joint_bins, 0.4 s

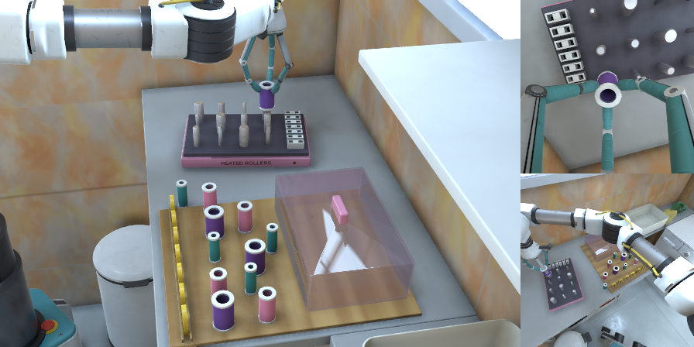R joints 84 39 -81 60 -97 91 106, 668 -262 954, 0 0 -100, -8 100 0, 31, tips 0 -20 199, 19 11 199, -20 12 199. Torso joints 390. Base. Camera -328 -1226 1678, 58 57 -58, 71 -71 0

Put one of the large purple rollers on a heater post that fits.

120 127 127 126 126 119 127 24 128 128 128 127 129 128 128 128 128 128 128 128 128
